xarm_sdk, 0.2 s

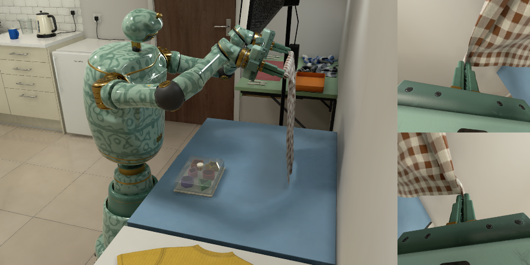R 670 -100 1253, 95 1 -32, 31 1 95, 2. L 660 219 1257, 93 21 -30, -29 -7 -95, 2. Base. Camera 796 -1401 1638, -28 86 -43, 95 30 -2
right.set_servo_cartesian([669.8, -99.9, 1253.0, 108.4, 0.2, 90.8])
right.set_gripper_position(18)
left.set_servo_cartesian([659.5, 219.5, 1256.6, -107.3, -0.3, -77.3])
left.set_gripper_position(19)
base.move(0.0, 0.0, 0.0)

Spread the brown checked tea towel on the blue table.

right.set_servo_cartesian([668.6, -99.1, 1253.8, 108.2, 0.2, 90.8])
right.set_gripper_position(19)
left.set_servo_cartesian([658.2, 220.5, 1257.2, -107.2, -0.4, -77.3])
left.set_gripper_position(29)
base.move(-29.3, 32.9, 0.7)
